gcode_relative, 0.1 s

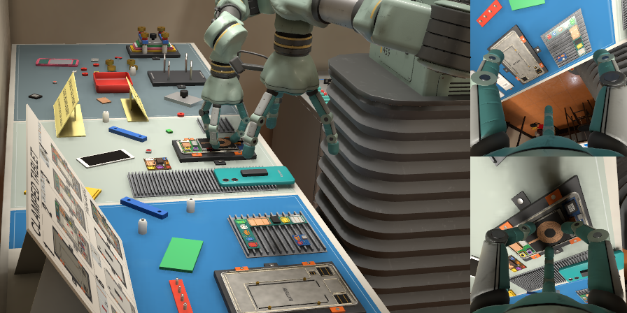R 409 -208 36, 0 0 -100, -51 86 0, 49, tips 0 -32 147, 28 16 146, -28 18 146. L 409 262 221, 0 0 -100, 0 -100 0, 142, tips 0 82 147, 71 -41 147, -71 -41 147. Base. Camera 786 1410 696, -23 -89 -39, -97 22 6

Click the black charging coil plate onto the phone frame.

T1 G91 G1 X-0.7 Y-0.6 Z-2.4 A0.0 B0.0 C0.0 S33.9
